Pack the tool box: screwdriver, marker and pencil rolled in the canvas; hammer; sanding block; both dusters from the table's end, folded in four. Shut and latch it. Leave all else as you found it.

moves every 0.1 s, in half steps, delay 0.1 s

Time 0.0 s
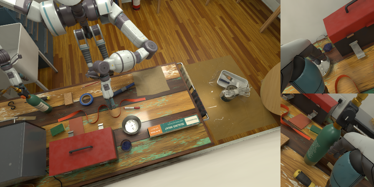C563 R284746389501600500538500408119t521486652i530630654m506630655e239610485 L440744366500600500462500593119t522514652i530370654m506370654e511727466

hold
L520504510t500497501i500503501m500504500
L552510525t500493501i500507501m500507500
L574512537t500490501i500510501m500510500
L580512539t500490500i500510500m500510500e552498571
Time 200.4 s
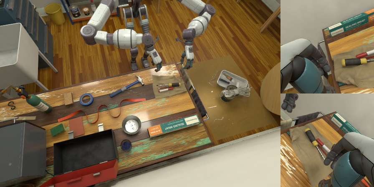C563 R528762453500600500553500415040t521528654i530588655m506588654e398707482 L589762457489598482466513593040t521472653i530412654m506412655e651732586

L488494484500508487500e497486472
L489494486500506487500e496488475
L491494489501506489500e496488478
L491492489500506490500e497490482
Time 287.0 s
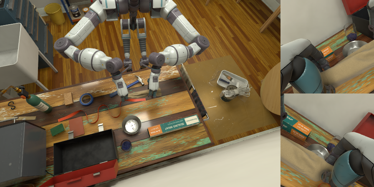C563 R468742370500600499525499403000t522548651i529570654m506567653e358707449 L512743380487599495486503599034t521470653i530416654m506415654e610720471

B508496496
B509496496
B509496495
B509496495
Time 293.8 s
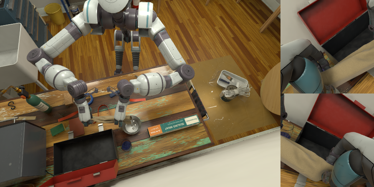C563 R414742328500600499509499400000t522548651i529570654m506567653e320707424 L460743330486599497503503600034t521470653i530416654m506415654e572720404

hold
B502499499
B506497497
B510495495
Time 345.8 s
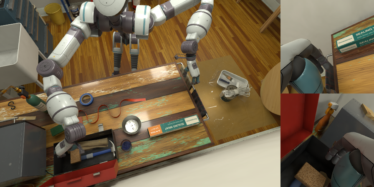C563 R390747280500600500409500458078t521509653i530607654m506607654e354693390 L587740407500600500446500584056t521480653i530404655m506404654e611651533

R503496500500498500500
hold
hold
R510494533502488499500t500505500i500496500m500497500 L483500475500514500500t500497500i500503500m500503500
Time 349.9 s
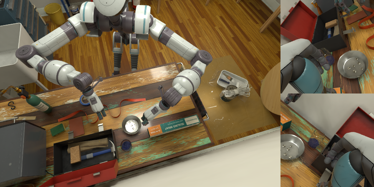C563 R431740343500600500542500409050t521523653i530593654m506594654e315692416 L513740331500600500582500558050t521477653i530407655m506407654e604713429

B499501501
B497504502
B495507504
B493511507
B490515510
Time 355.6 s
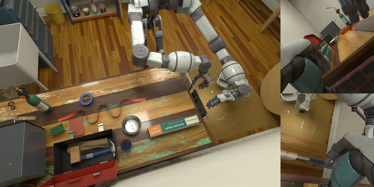C563 R616770413463591482593536493045t521525653i530591654m506591654e499697425 L642786373454583468582553520045t521475653i530409655m506409655e661743497

R546542508501482514500
R546542505500482513500 L502500499500500500500
R544544504501482514500e573514520
R544546504501480514500e575514523
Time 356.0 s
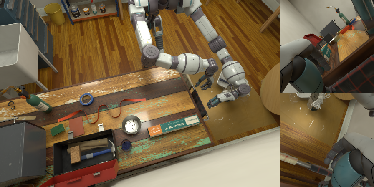C563 R625780414456587477588547506045t521525653i530591654m506591654e516701428 L643786373454583468582553520045t521475653i530409655m506409655e661743497

R542540506501482512500e571514524
R526524505500490507500e543512517
hold
hold
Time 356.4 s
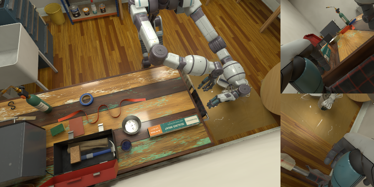C563 R631785415452584474584552514045t521525653i530591654m506591654e526703432 L643785373454583468582553520045t521475653i530409655m506409655e661742497

hold
hold
hold
hold
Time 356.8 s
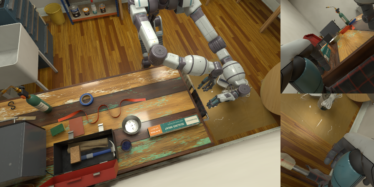C563 R631785415453584474584552514045t521525653i530591654m506591654e525703432 L643785373454583468582553520045t521475653i530409655m506409655e661743497

R503498500 L501500502
hold
R500500500
hold
hold
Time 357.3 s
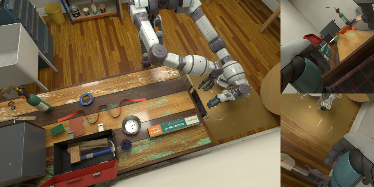C563 R631785415453584474584552514045t521525653i530591654m506591654e525703432 L643785373454583468582553520045t521475653i530409655m506409655e661743497

R491516494 L491516494
R483534491 L481532489
R479542486 L475540484
R479538486 L478538484
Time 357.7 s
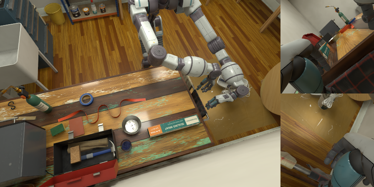C563 R628791413453584474584552514045t521525653i530591654m506591654e523707432 L640791371454583468582553520045t521475653i530409655m506409655e657744495

R484528489 L484528489
R489520496 L490520493
R492514496 L494514495
R492516496e496500498 L491514494
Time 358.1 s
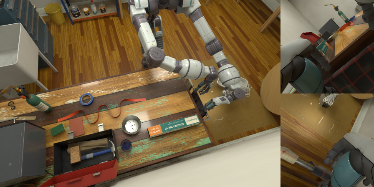C563 R625796411453584474584552514045t521525653i530591654m506591654e521709431 L637796369454583468582553520045t521475653i530409655m506409655e653744491

R491516494 L490514493
R491514494 L492514493
L498510497
R499502498
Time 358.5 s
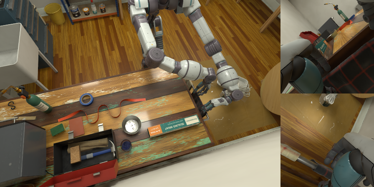C563 R624799410453584474584552514045t521525653i530591654m506591654e520710431 L636799368454583468582553520045t521475653i530409655m506409655e651744489

hold
Rt500501500i500499500m500498500 Lt500498500i500502500m500502500
Rt500504500i500496500m500495500 Lt500494500i500505500m500505500
Rm500495500 Lm500505500
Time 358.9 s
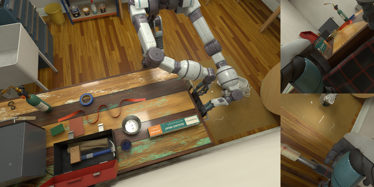C563 R624799410453584474584552514042t522527653i530590654m506588654e520710431 L636799368454583468582553520040t521472653i530411655m506411655e651744490

Rt500504500i500496500m500495500 Lt500495500i500505500m500505500
Rt500503500i500496500m500495500 Lt500496500i500505500m500505500
Rt500503500i500496500m500495500 Lt500496500i500505500m500505500
Rt500503500i500496500m500495500 Lt500496500i500505500m500505500
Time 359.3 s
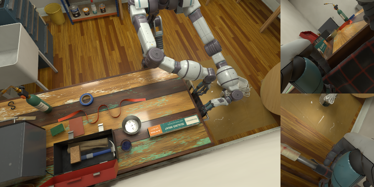C563 R624799410453584474584552514032t522531653i530584654m506582654e520710431 L636799368454583468582553520028t521466653i530418655m506418655e651744490

Rt500503500i500496500m500495500 Lt500496500i500505500m500505500
Rt500503500i500496500m500495500 Lt500495500i500505500m500505500
Rt499503500i500496500m500494499 L500500500t500495500i500506500m500506500
Rt499504500i500496500m500497499 Lt500495500i500507500m500506500
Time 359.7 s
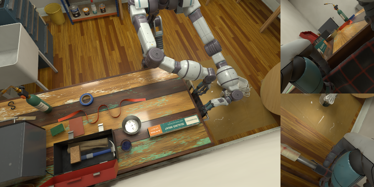C563 R624798410453584474585552514024t522534653i530579654m506579655e520710431 L635799368454583468582553520018t522461654i530422655m506423655e651744490

Rt500504500i500496500m500499499 Lt500495500i500508499m500507499
Rt500504500i500496500 Lt500494500i500503499m500503499
Rt500504500i500495500m500498499 Lt500498499i500505498m500504498
Rt500504501i500494500m500499500 Lt500493498i500509498m500506498
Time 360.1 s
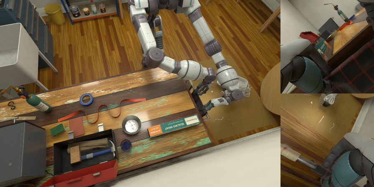C563 R624798411453584474585552514018t521539653i530577655m506579655e520710431 L635798368454583468582553520016t522459654i530423656m506424656e651744490

Rt500504500i500498499 L500504500t500493498
Rt500505500
Rt500506500
hold
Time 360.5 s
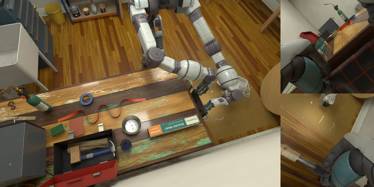C563 R624798411453584474585552514015t521542654i530577655m506579655e520710431 L635798368454583468582553520015t521460654i531424656m505425656e651744490

Ri500498499
Rt500506498i499495499m500496499
Rt501508498i499494499
hold
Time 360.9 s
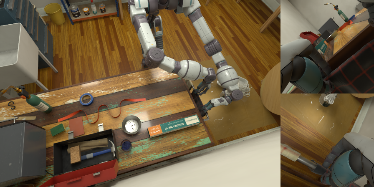C563 R624798411453584474585552514015t521543654i530577655m506579655e520710431 L635798368454583468582553520015t521460654i531424656m505425656e651744490

Rt501507498
Rt501508498m500496499
hold
hold
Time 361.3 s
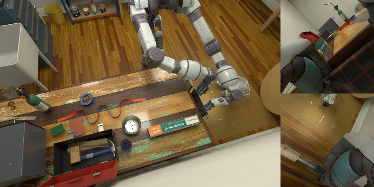C563 R624798411453584474585552514014t521543654i530577655m505579655e520710431 L635798368454583468582553520015t521460654i531424656m505425656e651744490

hold
hold
hold
hold
